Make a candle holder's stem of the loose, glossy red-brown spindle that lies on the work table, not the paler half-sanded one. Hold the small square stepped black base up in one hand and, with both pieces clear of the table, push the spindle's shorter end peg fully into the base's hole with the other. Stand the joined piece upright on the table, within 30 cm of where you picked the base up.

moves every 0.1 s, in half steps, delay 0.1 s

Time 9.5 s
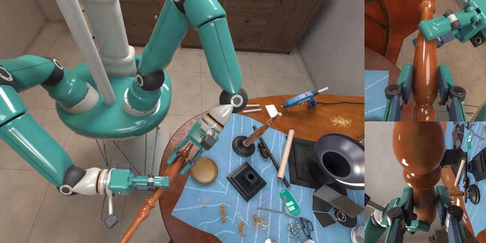C558 R491630283600506501494600500028e393582323 L500629297441558444420468551033e503556381

hold
hold
hold
hold
L502492501500500500514
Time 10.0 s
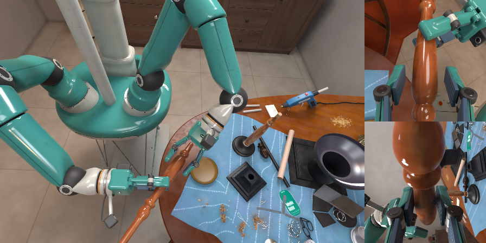C558 R491631283600507501493600500028e393582323 L500629297441558444420468551052e503556381

L506482502
L513468499497498500500
R500496503 L520456499
L523454494495498504500
R502494501497500500500 L525456486489494505500
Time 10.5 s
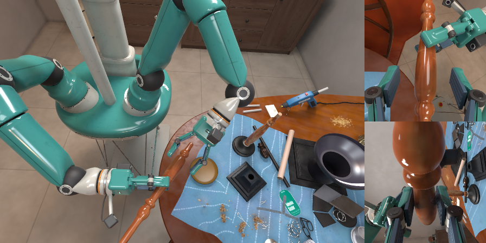C558 R491630284600506501494600500028e393582323 L505621296441556442420468550066e502555383

R502488501493498500500 L524468476484490506500
R500478503488496499500 L525484468477488508500
R501466506481492499500 L527496465477484508500
R504456508474490499500 L531504466477480508500
R504448508470488498500 L536506469477478506500
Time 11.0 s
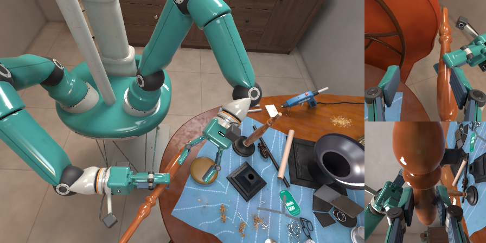C558 R491624284600506505494599485028e392580325 L512617288447539425415472545066e505557380

R503444510467488499500 L543510474479474502500
R502444511464488499500 L549514478483472500500
R500446510464488499500 L554518482486472500500
R499446509465488497500 L558524487488470499500
R499448509464488499500 L562528492492468497500
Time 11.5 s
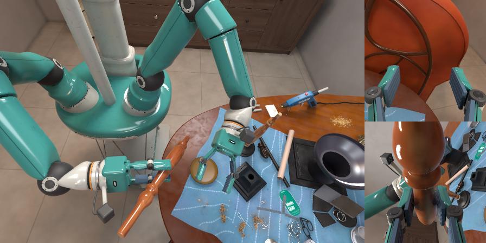C558 R492609287599509514499588453028e391576328 L526623282468526409406477526066e510559376

R498448510466490500500 L560530498493468495500
R495448511466490500500 L561534504496468495500
R495450511464490499500 L562540509501468496500
R493452510463490501500 L563542515503468495500
R491452509464492502500 L561546521506470495500
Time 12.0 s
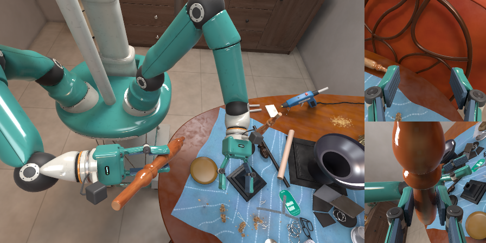C558 R490596289597515520505567426028e390572332 L543633283498525403402482498066e514563373

R490452508464492502500 L559548527509470494500
R490452508464492502500 L556550532511470495500
R488452506464492502500 L552554537513470495500
R487452505463494501500 L549556542515470496500
R485452507463494504500 L545558547517472497500
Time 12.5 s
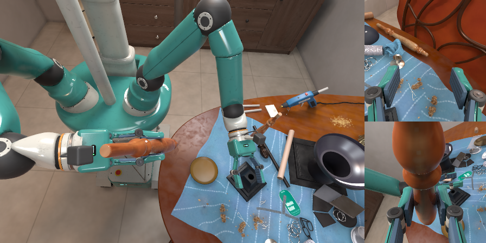C558 R487584291595524520510537408028e388568336 L559649292526535410406488469066e519566371

R484454506463496504500 L540558550518474495500
R483452503463496504500 L538560554521474498500
R483454503466496503500 L531554553520476499500
R484460501471498504500 L524548549517480500500
R487468501476498503500 L518538540514484500500
